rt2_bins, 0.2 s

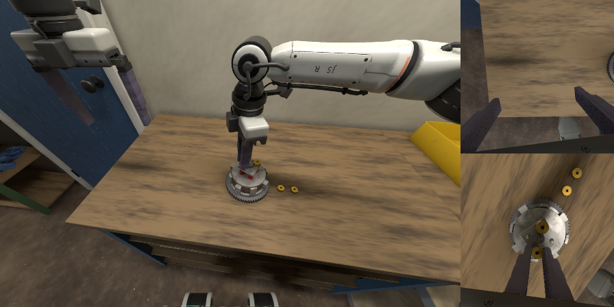R 446 -37 121, 0 0 -100, -97 -23 0, 19. L 463 270 252, 0 0 -100, 0 -100 0, 128. Base. Head 0 46. Camera 151 0 456, 70 0 -72, 0 -100 0

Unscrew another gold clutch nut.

0 128 128 128 128 128 219 254 128 128 128 128 128 128 0 128 128 128 128 128
